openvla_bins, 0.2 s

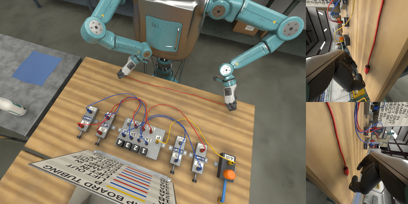R -210 -193 932, -68 1 73, -39 84 -38, 12, tips 17 28 106, 17 66 108, 6 43 74. L 472 20 836, 70 51 50, 35 -85 39, 12, tips 17 -28 107, 17 -66 108, 6 -43 75. Base. Camera 806, 0 -42 -91

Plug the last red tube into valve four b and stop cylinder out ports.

128 128 129 128 128 128 33 128 128 128 128 128 128 128 128 128 128 129 129 128 128 128 33 128 128 128 128 128 128 128 128 128 128 128 128
